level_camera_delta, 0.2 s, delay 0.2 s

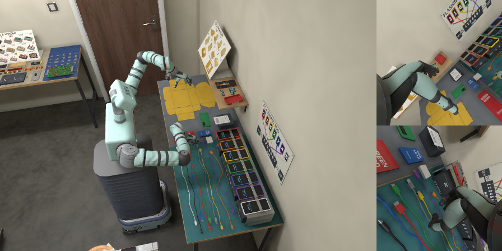R -21 1534 1177, 8 96 -28, 96 0 27, 14, tips 14 21 91, 14 58 91, 5 36 62. L -73 1136 1362, -1 100 1, -98 -1 -19, 81, tips 13 10 103, 18 -89 104, 3 -90 105. Base. Camera 1635, -3 75 67, 100 3 0

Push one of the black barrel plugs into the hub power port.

R497499504500500500499t500500500i500500500m500500499 L495499506499500500500 B516464500
